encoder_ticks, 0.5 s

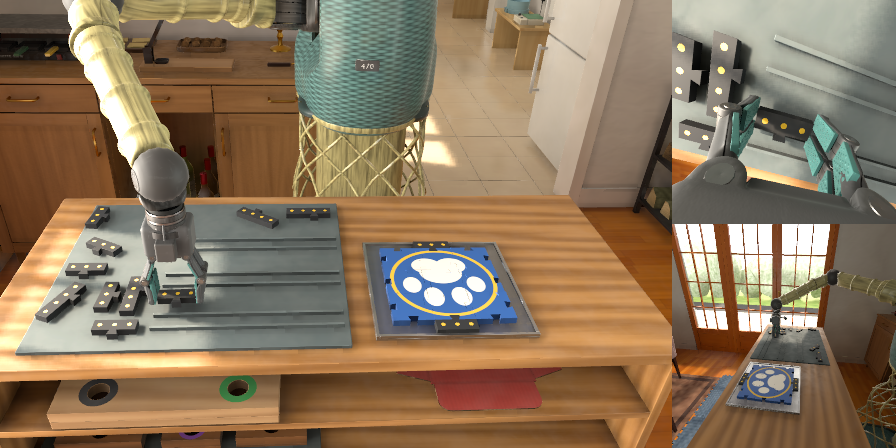R joints 106 43 53 84 -75 -66 27, 847 -339 47, 0 0 -100, -12 99 0, 70. Torso joints 682. Base. Camera 1680 -42 725, -85 -2 -53, -3 100 2
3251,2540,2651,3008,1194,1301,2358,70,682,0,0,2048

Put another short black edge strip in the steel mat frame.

3286,2522,2658,3080,1190,1290,2448,60,681,0,0,2048
